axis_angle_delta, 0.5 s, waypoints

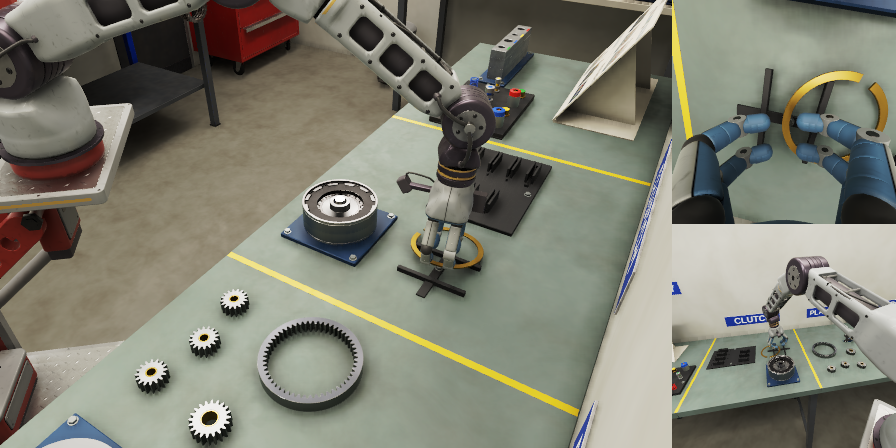R 858 -275 914, -7 -9 -99, 49 86 -12, 25, tips 19 -21 131, 18 21 131, -18 21 131, -18 -21 131. Base. Camera 586 -927 1524, 11 78 -62, 99 -15 -1

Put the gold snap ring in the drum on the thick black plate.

position: 0.2 0.3 -2.3; thumb: 0.0 0.0 0.0; index: 0.0 0.0 0.0; middle: 0.0 0.0 0.0; ring: 0.0 0.0 0.0
base: 0.0 0.0 0.0
